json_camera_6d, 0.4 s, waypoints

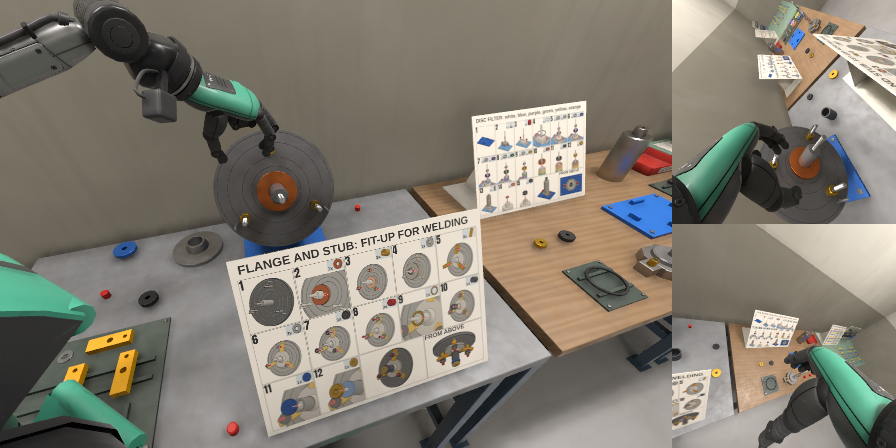R 335 -198 180, 1 76 65, 43 -59 68, 96, tips 15 -12 123, 21 106 124, 4 106 125, -13 107 122, -28 104 102. L -155 -123 488, -14 51 85, -89 31 -33, 56, tips 15 -12 124, 24 -82 125, 6 -82 125, -10 -40 66, -21 -39 60. Base. Head 26 39. Camera 565, -1 -76 -65
{"right": {"position": [0.335, -0.198, 0.180], "rotation": [-0.902, -0.274, 0.334, 0.432, -0.589, 0.683], "gripper": 0.096, "thumb": [0.015, -0.012, 0.123], "index": [0.021, 0.106, 0.124], "middle": [0.004, 0.106, 0.125], "ring": [-0.013, 0.107, 0.122], "little": [-0.028, 0.104, 0.102]}, "left": {"position": [-0.155, -0.123, 0.488], "rotation": [0.436, 0.799, -0.413, -0.890, 0.313, -0.332], "gripper": 0.056, "thumb": [0.015, -0.012, 0.124], "index": [0.024, -0.082, 0.125], "middle": [0.006, -0.082, 0.125], "ring": [-0.010, -0.040, 0.066], "little": [-0.021, -0.039, 0.060]}, "base": [0.000, 0.000, 0.000], "head": [0.447, 0.684]}

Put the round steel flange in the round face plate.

{"right": {"position": [0.336, -0.198, 0.180], "rotation": [-0.902, -0.274, 0.334, 0.432, -0.590, 0.682], "gripper": 0.096, "thumb": [0.015, -0.012, 0.123], "index": [0.021, 0.106, 0.124], "middle": [0.004, 0.106, 0.125], "ring": [-0.013, 0.107, 0.122], "little": [-0.028, 0.104, 0.102]}, "left": {"position": [-0.287, -0.069, 0.533], "rotation": [0.717, 0.542, -0.439, -0.692, 0.477, -0.541], "gripper": 0.056, "thumb": [0.015, -0.012, 0.124], "index": [0.024, -0.082, 0.125], "middle": [0.006, -0.082, 0.125], "ring": [-0.010, -0.040, 0.066], "little": [-0.021, -0.039, 0.060]}, "base": [0.000, 0.000, 0.000], "head": [0.446, 0.684]}
